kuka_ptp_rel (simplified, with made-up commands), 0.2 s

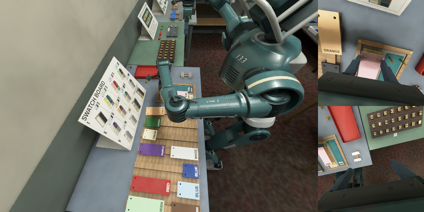R joints 124 80 -92 114 -71 116 -141, 333 -377 1088, 0 0 -100, -1 -100 0, 110. L joints 81 9 -91 85 -98 87 77, 441 -32 846, 0 0 -100, -1 -100 0, 57. Torso joints 344. Base. Camera 360 584 1515, 12 -60 -79, -99 -13 -5

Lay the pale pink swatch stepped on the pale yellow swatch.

R: PTP_REL {A1 -0.02, A2 0.03, A3 -0.01, A4 -0.03, A5 -0.03, A6 -0.01, A7 -0.07}
L: PTP_REL {A1 0.00, A2 -0.60, A3 0.00, A4 -0.73, A5 0.01, A6 0.00, A7 -0.13}
L: GRIP(46.1)
